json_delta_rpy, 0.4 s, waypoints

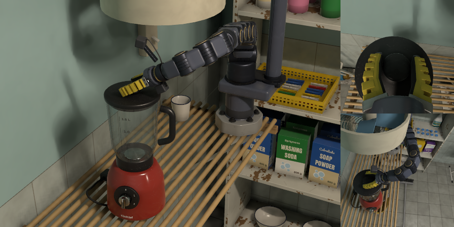R 555 -92 388, 3 -86 -51, -100 -4 0, 47. Camera 1660 614 1044, -77 -41 -49, -47 88 -1

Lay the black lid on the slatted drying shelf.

{"arm": {"position": {"x": 0.1, "y": -0.7, "z": 14.2}, "rotation": {"roll": 0.1, "pitch": -0.1, "yaw": -0.1}, "grip": 0.42}}
